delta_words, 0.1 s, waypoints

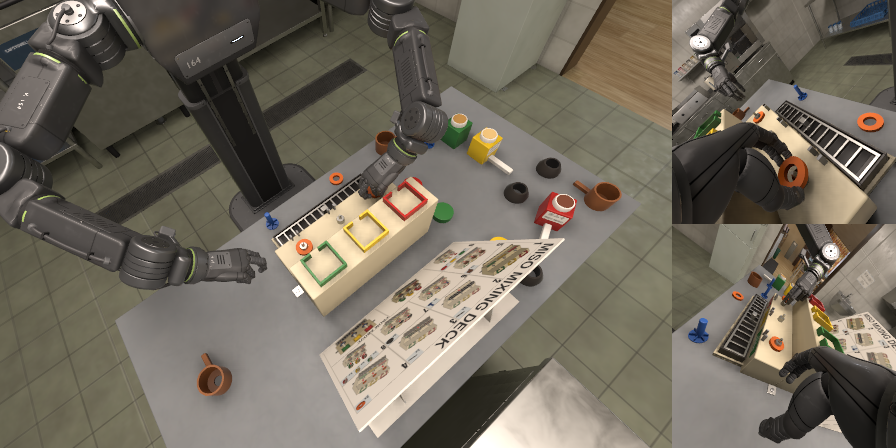R -257 618 230, 0 100 0, 95 0 32, 54, tips 13 6 105, 20 73 105, 5 73 105, -8 34 55, -18 33 50. L 30 643 438, -2 100 3, 88 1 48, 33, tips 13 -15 105, 20 -60 106, 5 -60 105, -8 -36 47, -18 -35 43. Base. Camera 750, -9 88 47, 99 10 0

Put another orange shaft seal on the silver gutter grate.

R right 0 tipaway 0 open 1t500499500i500500500m500500500r500500500l500500498 L down 1 tipaway 0 close 14t501487498i499507499m500505498r500500500l501501501 B499500500
